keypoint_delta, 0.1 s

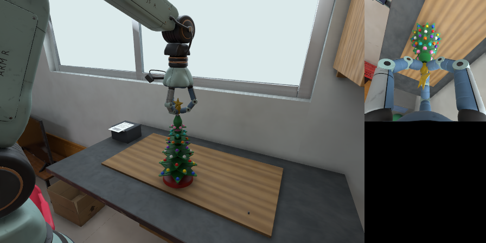R -13 211 616, -1 100 -2, 50 2 87, 9, tips 0 -14 132, 10 5 132, -11 6 132. Base. Camera 482, 0 36 93, 100 0 0

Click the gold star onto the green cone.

R500503500505500508495500492t500511493i484489486m516491487 B500500500
